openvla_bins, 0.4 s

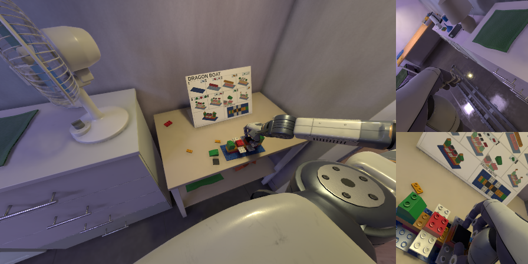R 258 42 673, 0 67 74, -26 -72 65, 16, tips 17 25 107, 17 67 108, 6 45 63, -10 43 56, -22 42 51. L -344 21 85, -1 71 70, 100 -2 4, 96, tips 15 12 123, 21 -106 124, 4 -106 125, -13 -107 122, -28 -104 102. Base. Head -29 48. Camera 600, 0 -67 -74

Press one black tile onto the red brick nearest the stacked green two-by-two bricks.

129 129 130 128 128 128 2 128 128 128 128 128 128 128 128 128 128 128 128 128 128 128 128 128 128 128 128 128 255 128 128 128 128 128 128 128 128 128 128 128 128 128 128 128 128 128 128 128 128
